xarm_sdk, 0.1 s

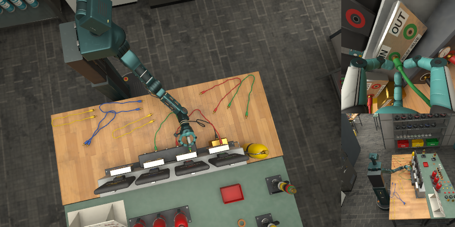R 373 -635 156, 0 -94 -35, 0 35 -94, 25, tips 0 -18 133, 19 11 135, -19 11 135. Base. Camera 254 -566 1482, 3 14 -99, 98 -21 0
arm.set_servo_cartesian([372.8, -635.3, 156.0, -110.4, -0.2, 179.8])
arm.set_gripper_position(142)
arm.move_thumb(0.0, -17.9, 132.9)
arm.move_index(19.1, 11.0, 134.9)
arm.move_middle(-19.1, 11.1, 135.1)
base.move(0.0, 0.0, 0.0)

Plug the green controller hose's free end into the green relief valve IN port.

arm.set_servo_cartesian([372.4, -631.3, 156.5, -109.5, -0.2, 180.0])
arm.set_gripper_position(175)
arm.move_thumb(0.0, -22.7, 135.1)
arm.move_index(21.3, 12.2, 135.4)
arm.move_middle(-20.1, 11.5, 136.1)
base.move(-0.1, 0.0, 0.0)
